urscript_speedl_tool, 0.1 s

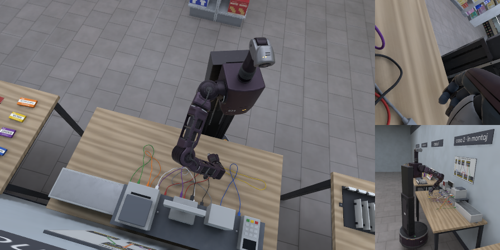R 233 1331 383, 26 96 9, -32 0 95, 19, tips 13 18 91, 14 62 91, 5 36 62, -8 33 55, -18 32 50. Base. Camera 2210, 5 90 43, 100 -6 0

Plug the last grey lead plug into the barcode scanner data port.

speedl(in_tool([0.011, 0.014, 0.016, 0.05, 0.07, -0.06]), a=5)
rq_move(197)
set_thumb([0.000, 0.000, 0.000])
set_index([0.000, 0.000, 0.000])
set_middle([0.000, 0.000, 0.000])
set_ring([0.000, 0.000, 0.000])
set_little([0.000, 0.000, 0.000])
set_base([0.000, 0.000, 0.00])
